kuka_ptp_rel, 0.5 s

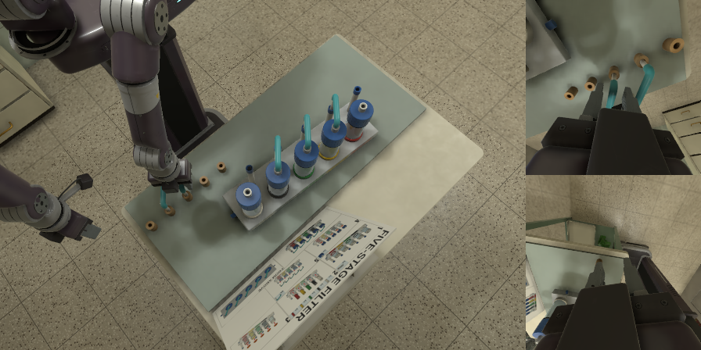R joints 43 37 45 90 0 7 26, 302 -414 1032, 0 0 -100, -93 -36 0, 36. L joints -55 80 15 58 0 27 17, 329 -188 936, 0 1 -100, -62 -79 -1, 36. Torso joints 986. Base. Camera 716 -197 1854, -27 19 -95, 67 74 -4

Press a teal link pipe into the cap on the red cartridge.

L: PTP_REL {A1 0.06, A2 2.98, A3 -0.69, A4 -2.52, A5 0.20, A6 0.16, A7 -0.05}
L: GRIP(0.3)
